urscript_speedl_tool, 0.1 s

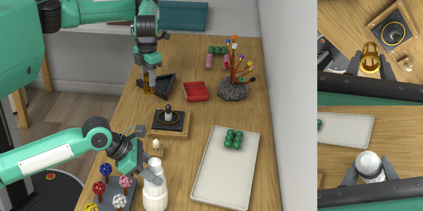R -15 786 781, 71 71 2, 4 0 -100, 48. L -46 753 1209, 1 100 0, 55 -1 -83, 37. Camera 924, -1 58 81, 100 1 0

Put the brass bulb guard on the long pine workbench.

speedl(in_tool([0.000, 0.000, 0.000, 0.00, 0.00, 0.00]), a=5) # right
rq_move(169) # right
speedl(in_tool([-0.057, -0.101, 0.127, -0.02, 0.00, 0.74]), a=5) # left
rq_move(193) # left
